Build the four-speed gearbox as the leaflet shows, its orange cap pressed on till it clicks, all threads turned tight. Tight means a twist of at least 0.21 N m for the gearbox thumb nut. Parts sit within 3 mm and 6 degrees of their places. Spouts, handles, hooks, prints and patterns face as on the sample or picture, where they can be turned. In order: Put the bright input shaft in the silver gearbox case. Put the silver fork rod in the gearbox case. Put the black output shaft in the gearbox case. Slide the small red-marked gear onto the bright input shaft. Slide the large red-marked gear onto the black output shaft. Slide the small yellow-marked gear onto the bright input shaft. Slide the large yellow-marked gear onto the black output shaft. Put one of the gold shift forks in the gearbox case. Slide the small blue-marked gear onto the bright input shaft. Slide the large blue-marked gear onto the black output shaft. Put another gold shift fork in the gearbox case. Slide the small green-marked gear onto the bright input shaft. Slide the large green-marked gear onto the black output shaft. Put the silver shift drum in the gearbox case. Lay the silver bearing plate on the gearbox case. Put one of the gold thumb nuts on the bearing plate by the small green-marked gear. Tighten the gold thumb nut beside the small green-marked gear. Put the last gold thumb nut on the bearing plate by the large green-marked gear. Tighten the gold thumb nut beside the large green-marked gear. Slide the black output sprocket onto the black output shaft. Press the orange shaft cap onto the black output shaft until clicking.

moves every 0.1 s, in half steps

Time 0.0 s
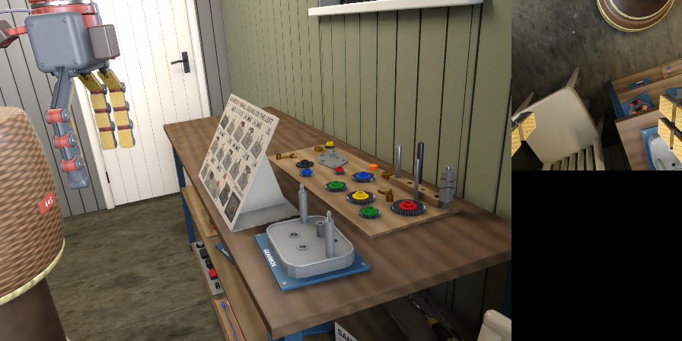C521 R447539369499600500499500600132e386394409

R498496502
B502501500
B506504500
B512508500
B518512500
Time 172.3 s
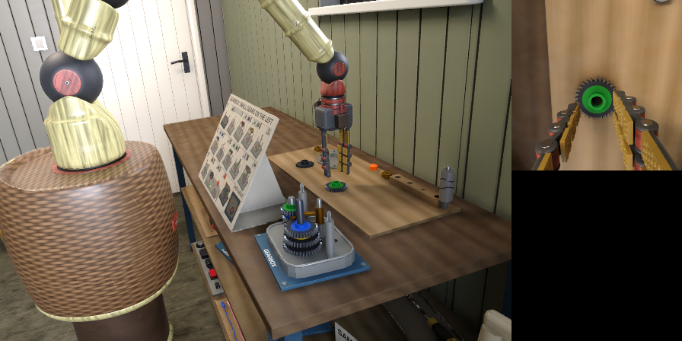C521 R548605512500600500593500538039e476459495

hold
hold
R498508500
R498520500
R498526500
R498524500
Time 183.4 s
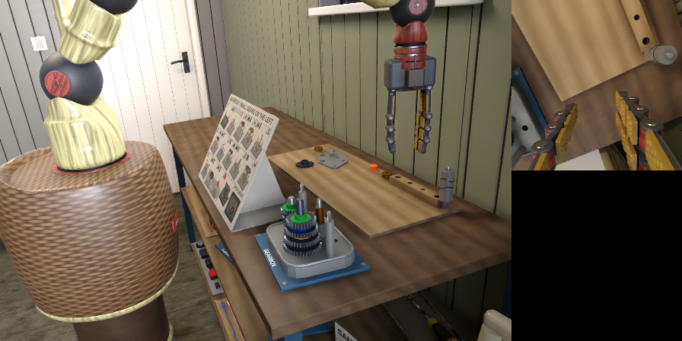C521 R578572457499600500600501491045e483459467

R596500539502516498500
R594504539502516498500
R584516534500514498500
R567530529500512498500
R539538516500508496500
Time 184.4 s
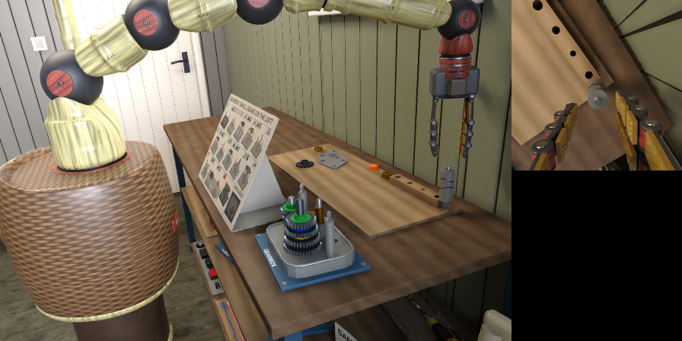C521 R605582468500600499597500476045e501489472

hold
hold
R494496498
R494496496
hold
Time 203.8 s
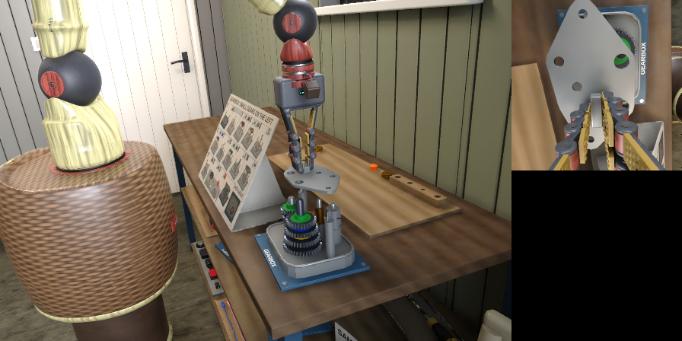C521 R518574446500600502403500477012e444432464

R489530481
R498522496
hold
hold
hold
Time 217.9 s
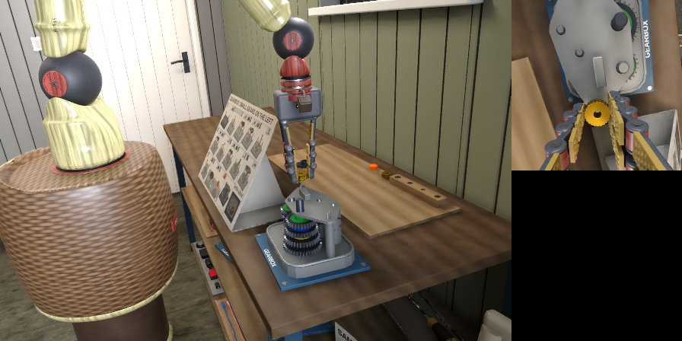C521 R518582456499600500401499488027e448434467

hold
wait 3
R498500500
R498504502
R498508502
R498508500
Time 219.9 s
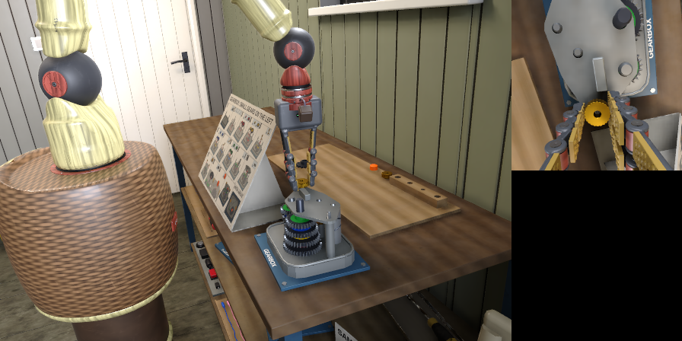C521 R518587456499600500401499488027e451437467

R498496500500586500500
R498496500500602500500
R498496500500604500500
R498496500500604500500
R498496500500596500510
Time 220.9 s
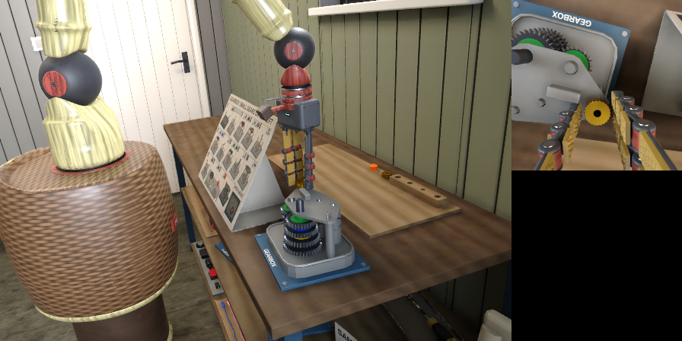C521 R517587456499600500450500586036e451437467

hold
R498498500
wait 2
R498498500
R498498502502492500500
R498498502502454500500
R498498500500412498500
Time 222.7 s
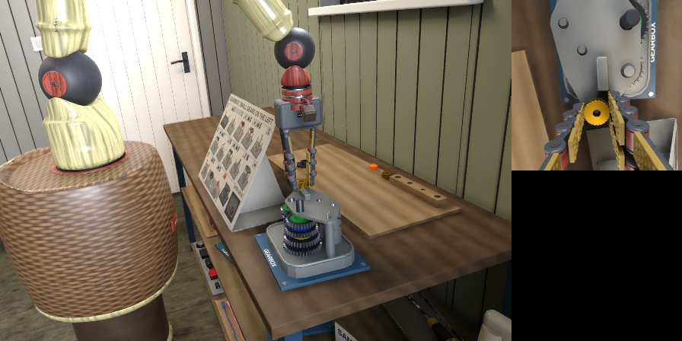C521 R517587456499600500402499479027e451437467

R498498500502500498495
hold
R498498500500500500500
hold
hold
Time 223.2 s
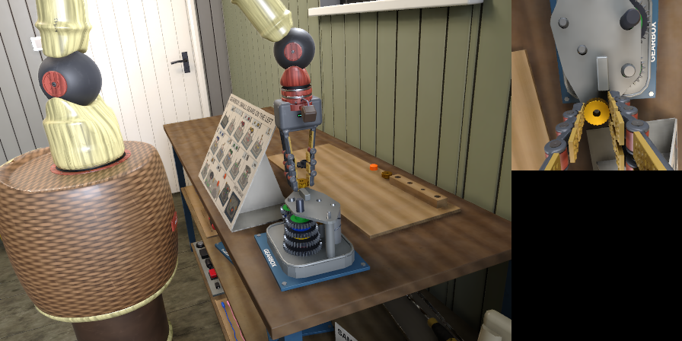C521 R517587456499600500402499479027e451437467

R498498500500546500500
R498498500500592500500
R498498500500610500500
R498498500500610500500
R498498500500612500500
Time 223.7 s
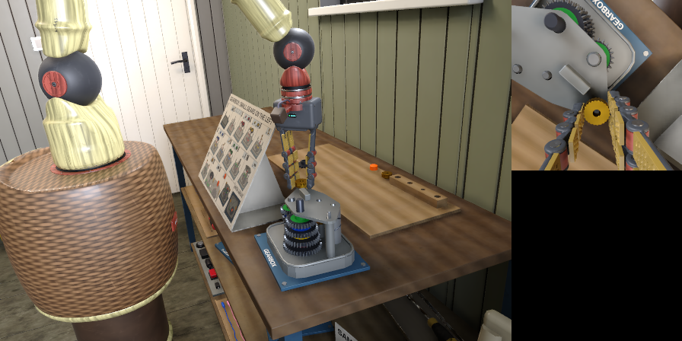C521 R518587456499600501420499560027e451437467

R498498500500604502510
R496498500500566502509
R496498500500518500500
R496496500500458500500
R498496500500412500500
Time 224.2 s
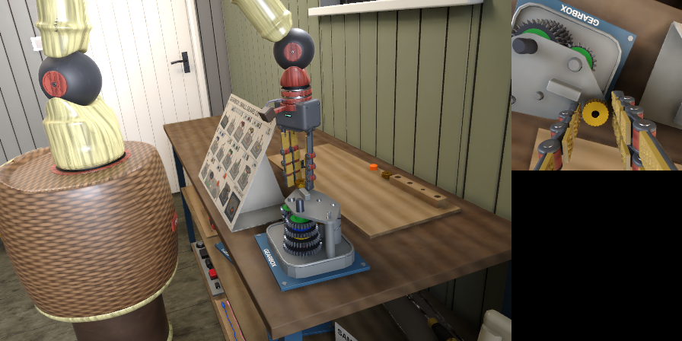C521 R517587456499600500431499572036e451437467

R500496500500392498500
R500498500502390498500
R498496500500390500500
R498496498500396500488
R498496498500434500500
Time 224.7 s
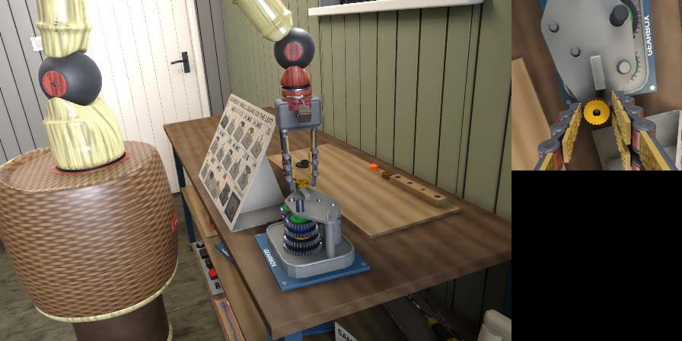C521 R517587456499600500401499484036e451437467

R498498500500476500500
R498498500
R498496500500506500500
R498496498500544500500
R498496498500588500500
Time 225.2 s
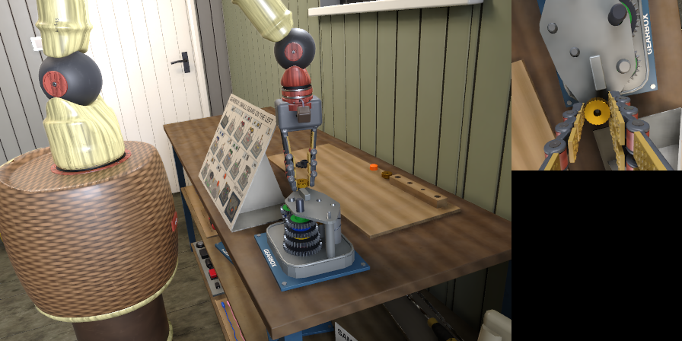C521 R518587457499600500400499502028e451437467

R496496498500608500495
R496496500500612500500
R496496500500612500500
R496496500500604500510
R496496500500566502508
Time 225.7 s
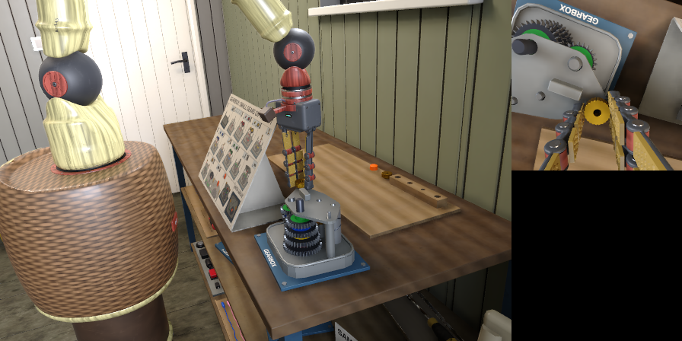C521 R518587456500600500446499584027e451437467

R496496500500516502500
R496496502500458500500
R496496502500412500500
R498496500500392500500
R500498498502390500500
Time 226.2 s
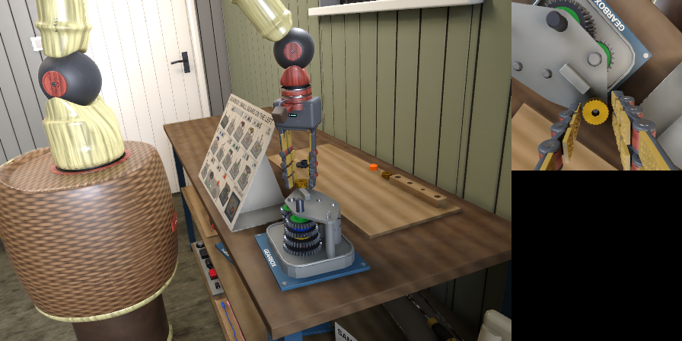C521 R517587457499600500408499539036e451437467

R500498498502390500500
R498498498500396498488
R496496500500434498500
R496496500500476500500
R498496500500496500500
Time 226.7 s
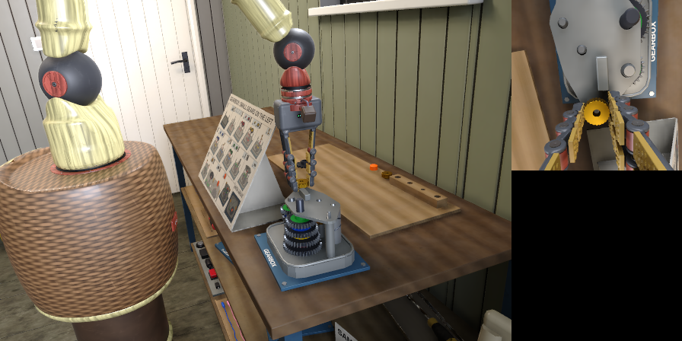C521 R517587456499600500402499479027e451437467

R498496500500506500500
R498496500500546500495
R498496500500588500500
R498496500500606500500
R498496500500610500500
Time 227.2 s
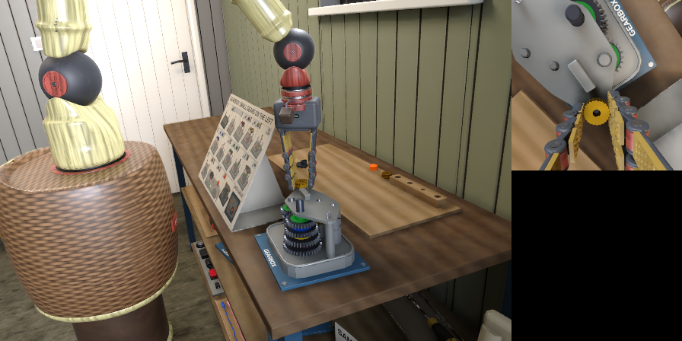C521 R518587456499600500409499542027e451437467

R498496500500612500500
R498496500500604502510
R496496500500566502509
R496496500500518500500
R496496500500458500500
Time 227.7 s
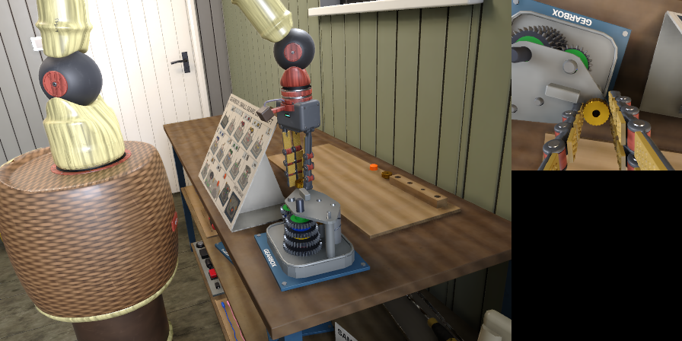C521 R517587456499600500445499583032e451437467

R498496500500412500500
R500496500500392500500
R500498500502390500500
R498498500502390500500
R498496498500396498488
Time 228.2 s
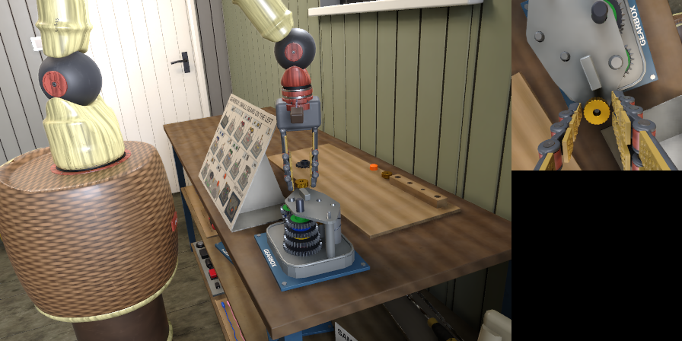C521 R518587457499600501400499499036e452437467

R498496498500434498500
R496496500500476500500
R498498500500496500500
R498498500500506500500
R498498500500546500500
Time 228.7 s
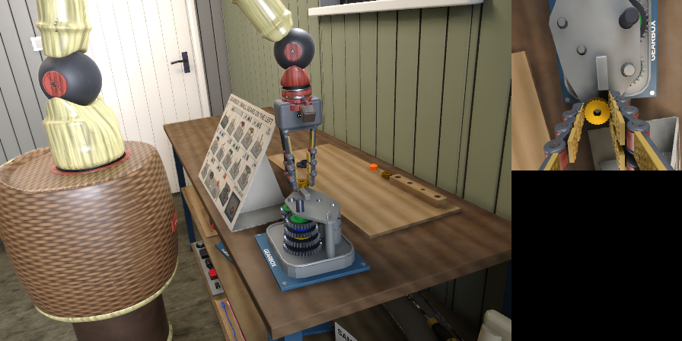C521 R518587457499600500401499485028e451437467

R498496498500588500500
R496496498500606500500
R496496500500610500495
R496496500500612500500
R496496500500604502510
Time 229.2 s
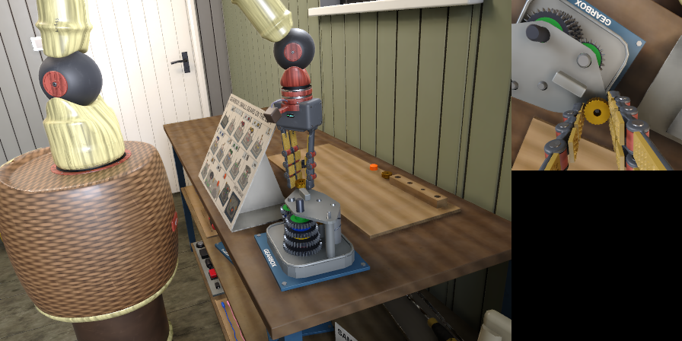C521 R518587456499600500433499575027e451437467

R496496500500566502508
R496496500500518500500
R496496502500460500500
R496496502500412500500
R496496502502390500500
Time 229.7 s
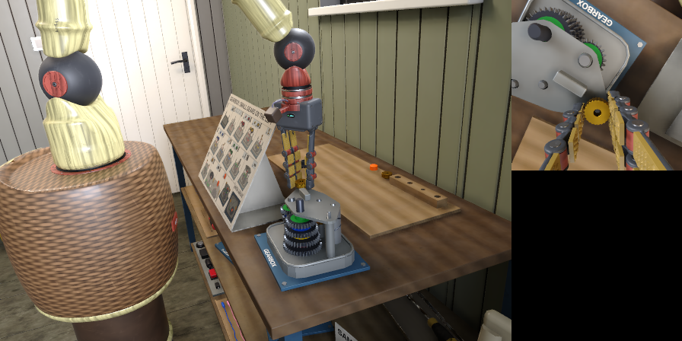C521 R518587456499600500419499558027e451437467

R496496500502386500500
R496496500500386500500
R498496500500396500489
R500498500500436500500
R500498498500476498500
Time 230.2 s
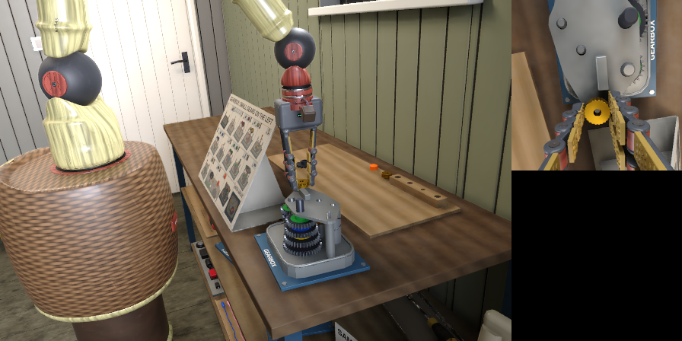C521 R518587456499600500402499480028e452437467

R496498500500494500500
R496498500500504500500
R496498500500534500495
R496498500500566500500
R496498500500582500500
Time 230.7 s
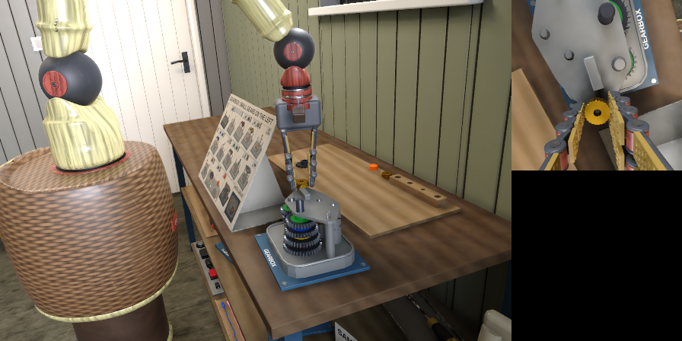C521 R518587456499600500401499511027e451437467

R496498500500586500500
R496498500500586500500
R496498500500584502500
R496498500500584502500
R496498502500580500500
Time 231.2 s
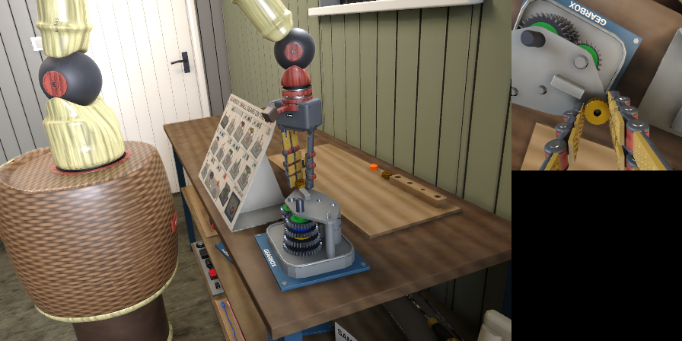C521 R518587456499600500437499578027e451437467

R496498502500550500500
hold
R496498502500504500500
hold
hold
R498496500
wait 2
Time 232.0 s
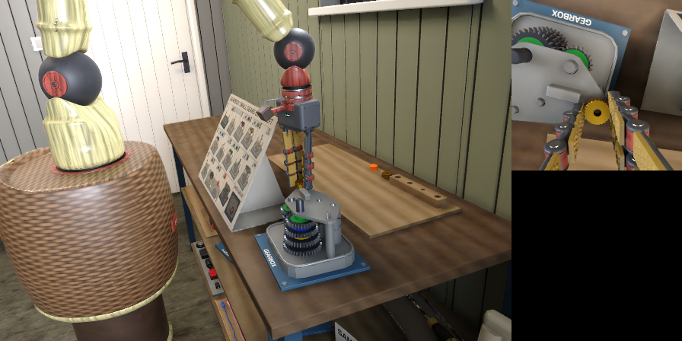C521 R518587456499600500450500586027e451437467

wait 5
R498496500500500500510
R496496500500500500508
R496496500500492500500
R494496502500452500500
R496496502500412500500
R498496500502394500500
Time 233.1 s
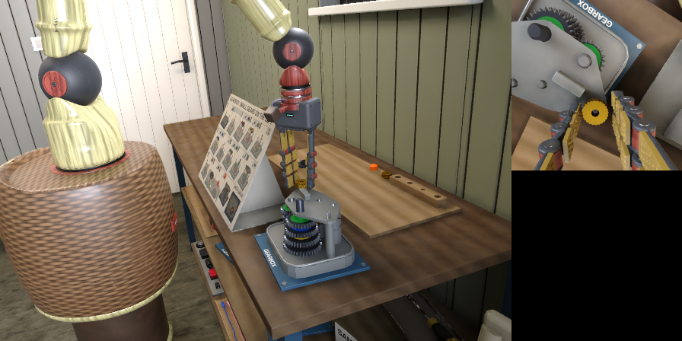C521 R517587457499600500418499557035e451436467

R500498498502390500500
R500498498500388500500
R498496498500396498488
R498496500500434498500
R496496500500476500500
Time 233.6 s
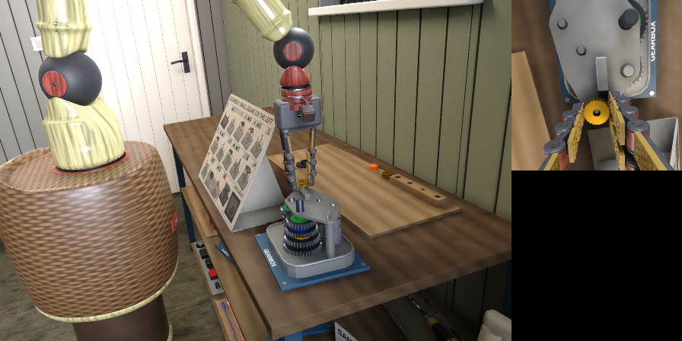C521 R517587456499600500402499479028e451436467

hold
R498498500500500500500
R498498500500500500495
hold
R498498498500508500500
R498498498500546500500
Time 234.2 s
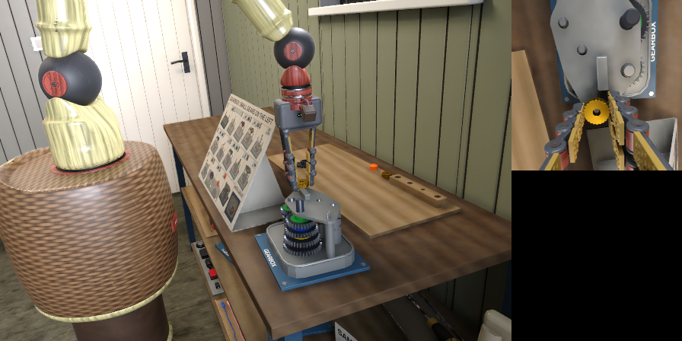C521 R517587456499600500402499481027e451437467

R498498498500588500500
R498498500500608500500
R496498500500610500500
R496498500500610500500
R496498500500604502510
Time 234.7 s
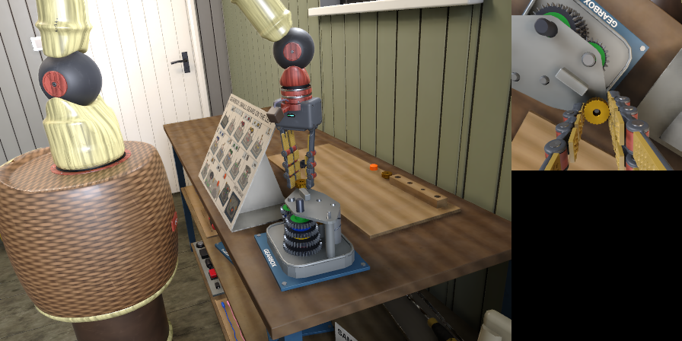C521 R518587456500600501426499568027e451436467

R496498500500566502509
R496498500500518500500
R496496500500460500500
R498496498500414500500
R500496498500392500500
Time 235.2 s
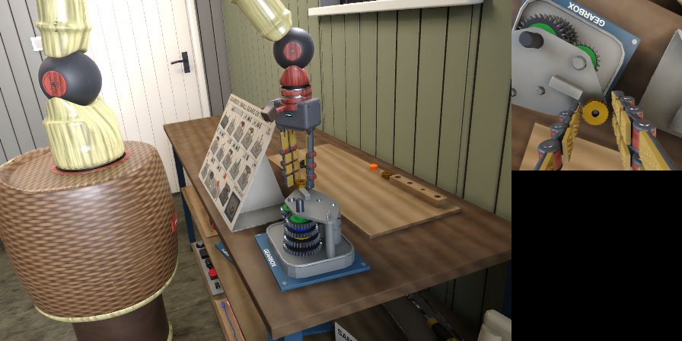C521 R517587456499600500424499566036e451437467

R500498500502388500500
R500496500502390498500
R498496500500398498488
R496496500500434500500
R498498500500474500500
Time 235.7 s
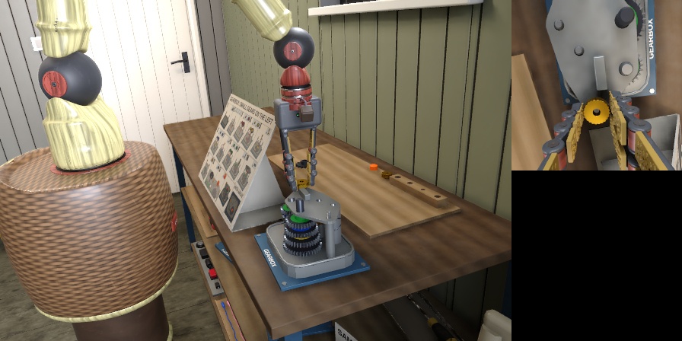C521 R518587456499600500402499481028e451437467

R496498498
R496498498500506500500
R496498500500546500495
R496498500500588500500
R496498500500608502500
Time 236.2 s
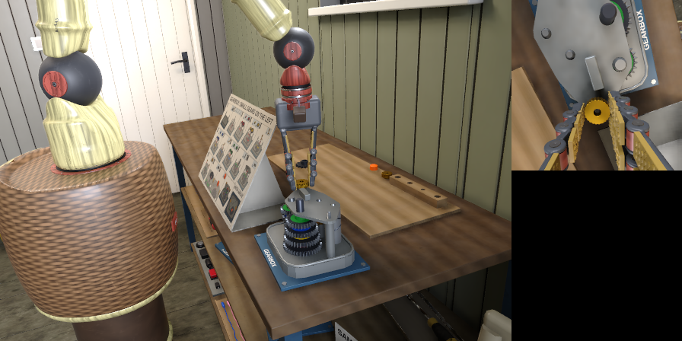C521 R518587456499600500401499511027e451436467

R496498500500612502500
R496498500500614500500
R496498500500606500510
R496498500500568502508
R496498500500518502500
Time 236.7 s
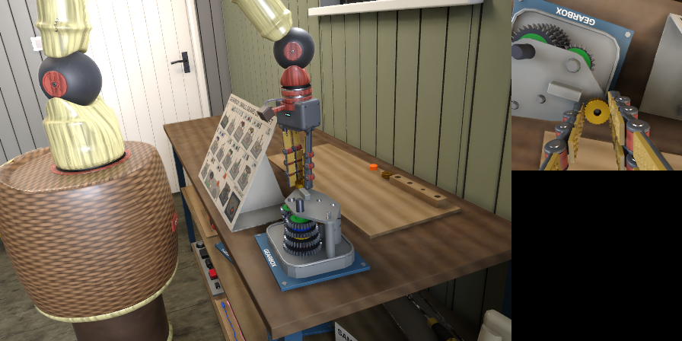C521 R518587456499600500448499585027e451436467

R496498502500460500500
R496498500502414500500
R498496500502394500500
R500496498500390500500
R500496500500388498500
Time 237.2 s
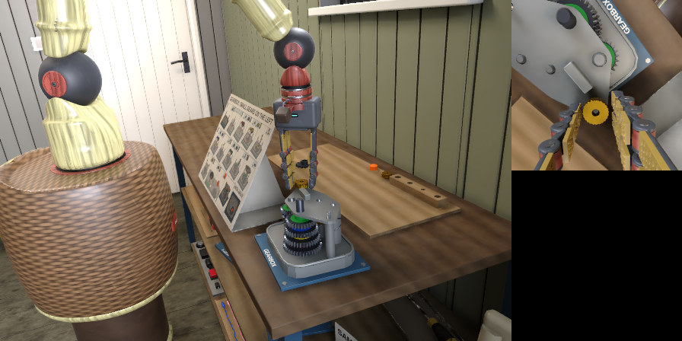C521 R517587456499600500404499530036e451437467

R498498500502396498488
R496498500500434500500
R498496498500476500500
R498496500500496500500
R498496500500506500500
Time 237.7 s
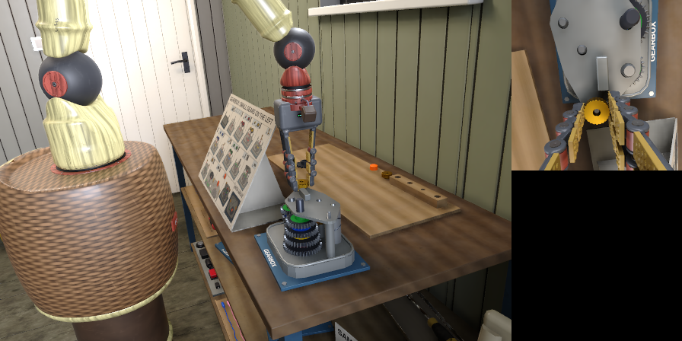C521 R517587456499600500402499479027e451437467

R498496500500546500495
R498496500500588500500
R498496500500606500500
R496496498500610500500
R496496500500612500500
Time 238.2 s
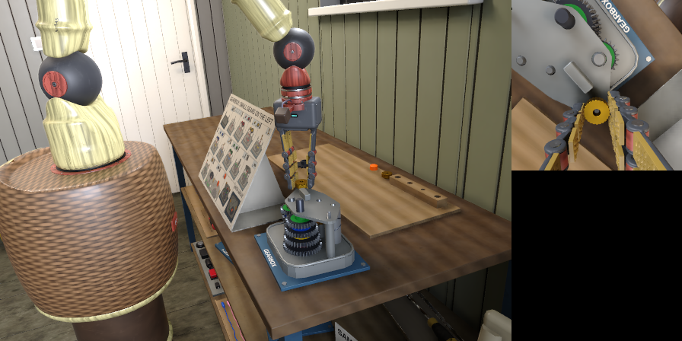C521 R518587456499600501414499551027e451436467

R496496500500604502510
R496496500500566502509
R496496500500518500500
R496496500500458500500
R498496500500412500500
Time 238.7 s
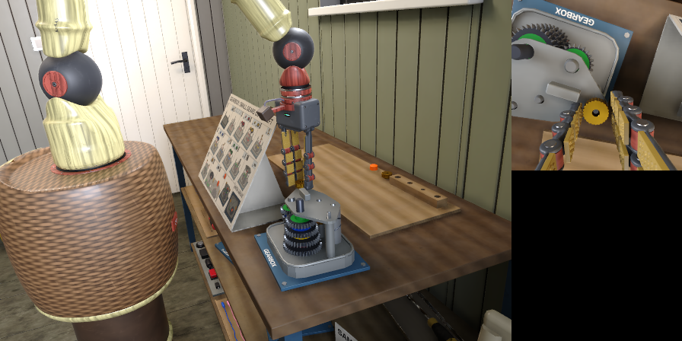C521 R517587456499600500438499579036e451436467

R500498500500392500500
R500498498500390500500
R498498498500390500500
R498496500502398500488
R496496500502434500500
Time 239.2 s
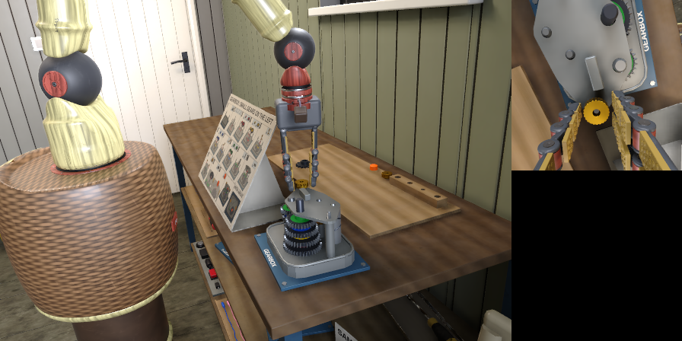C521 R517587456499600500400499491036e452437467

R498496498500474498500
hold
R498498500500506500500
R498498500500546500500
R498498500500588500500
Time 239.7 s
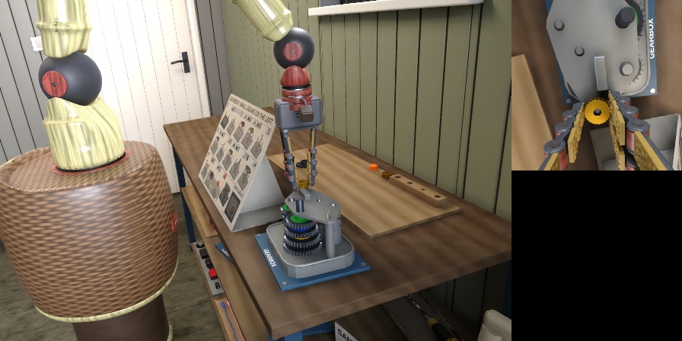C521 R518587456499600500400499493028e451436467

R496498500500608502500
R496498500500612502500
R496498500500612500495
R496498500500604500510
R496498500500566502508
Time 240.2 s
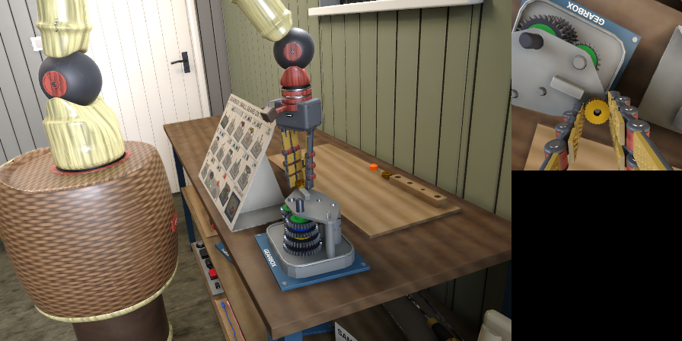C521 R518587456500600500441499580028e451436467

R496496500500516502500
R496496502500458500500
R498496500502414498500
R498498500502392500500
R498498498500388500500
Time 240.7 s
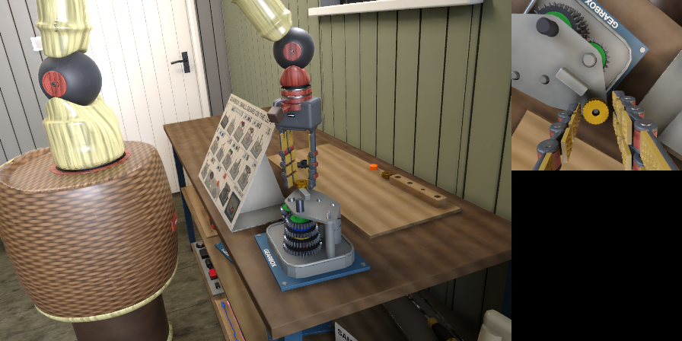C521 R517587456499600501412499548038e451437467

R498498500500390498500
R498496500500398498487
R498496500500434500500
R498496500500474500500
hold
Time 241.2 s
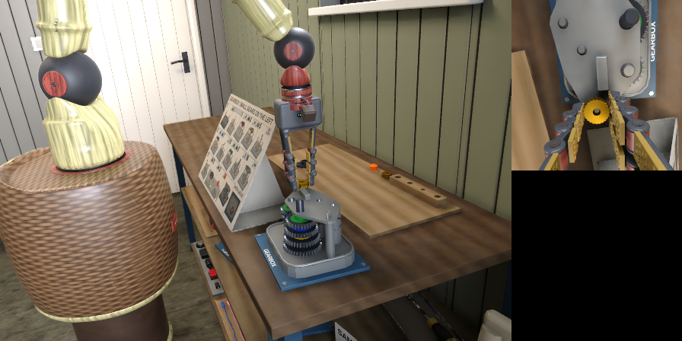C521 R517587456499600500402499479028e451436467

R498498498500504500500
R498498498500534500495
R498498498500566500500
R498498500500582500500
R498498500500584500500
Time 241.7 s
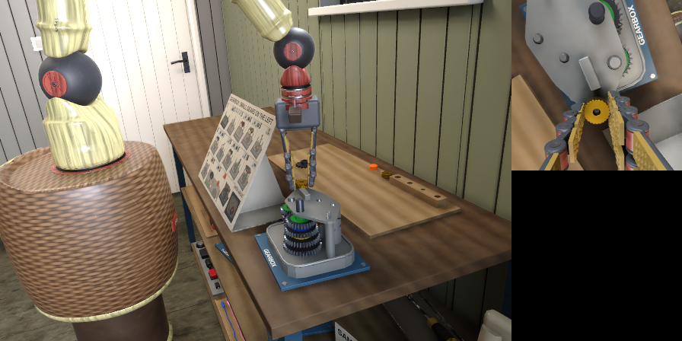C521 R518587456499600500402499520027e451436467

R496498500500584500500
R496498500500584500500
R496498500500584502500
R496498500500578502500
R496498500500548500500
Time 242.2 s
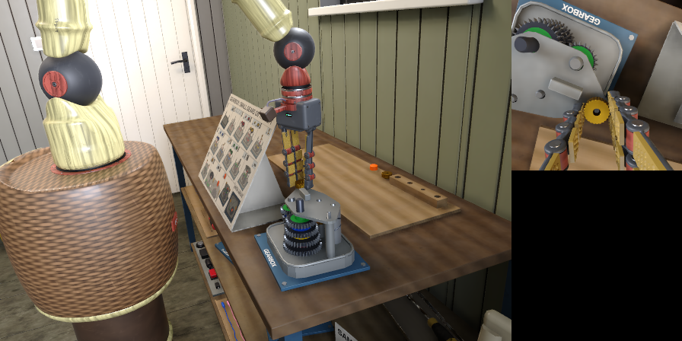C521 R518587456499600500443499582027e451436467

R496498500500518500500
hold
hold
R496498500500498500510
R496496500500490500509
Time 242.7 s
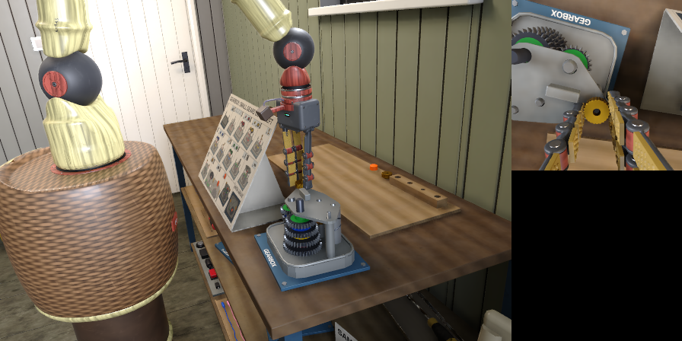C521 R518587456500600500449499586027e451436467

R496496500500452500500
R496496500500410500500
R498498500500392500500
R500498498500390500500
R500496498500390500500
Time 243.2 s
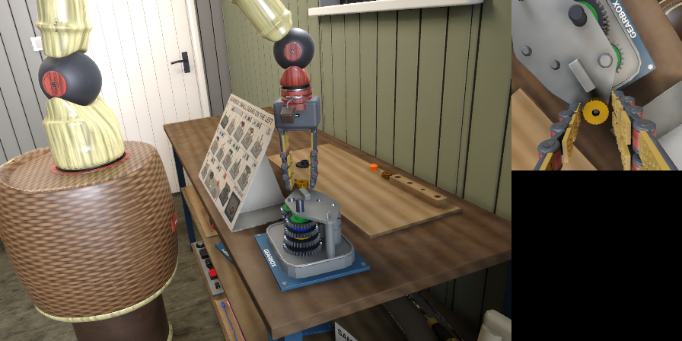C521 R517587456499600500402499519036e451437467

R498496500500396500488
R498496500500434500500
R498496500502476498500
R496498500502496500500
R496498500500500500500
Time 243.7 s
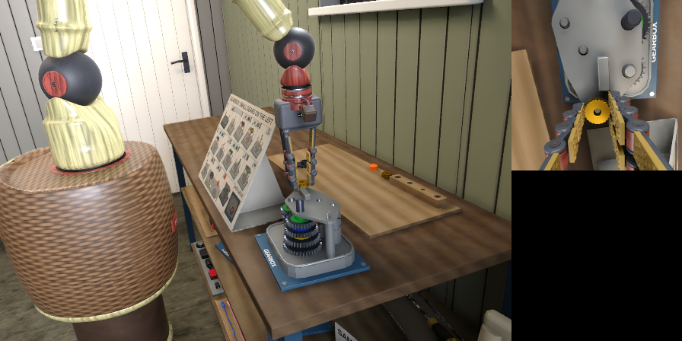C521 R518587456499600501402499479028e451436467

R496498500500500500495
hold
hold
R496498500500548500500
R496498500500594502500
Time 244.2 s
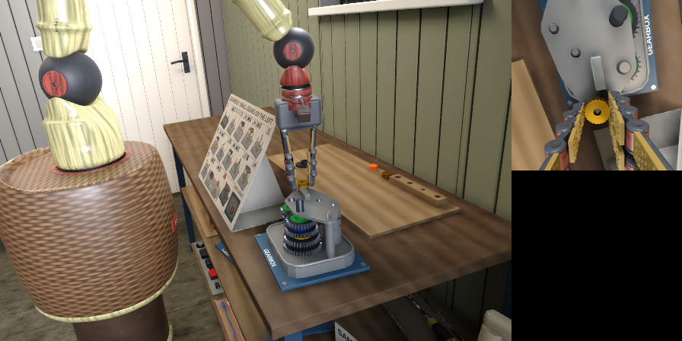C521 R518587456500600501400500502027e451436467

R496498500500610502500
R496498500500612502500
R496498500500614502500
R496498500500606502510
R496498500500568502508
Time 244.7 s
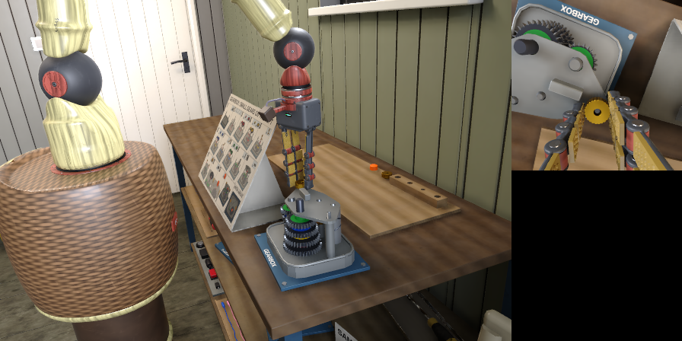C521 R518587456499600500445499584027e451436467

R496498502500518500500
R496498502500460500500
R496498502502414500500
R498496500502394500500
R500496498500390500500
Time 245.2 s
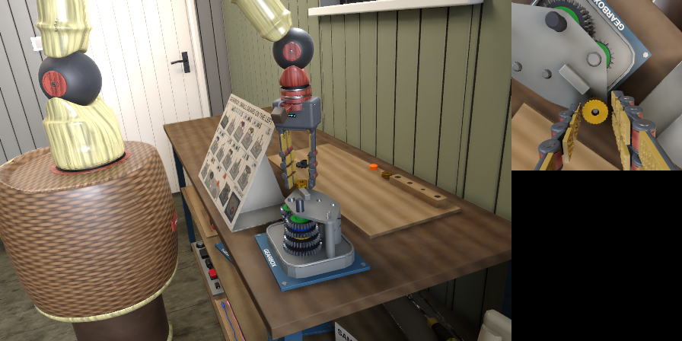C521 R517587456499600501408499539035e451436467

R500496498500388500500
R498496500500396500488
R498496500500434498500
R498498500500476498500
R498498498500496500500
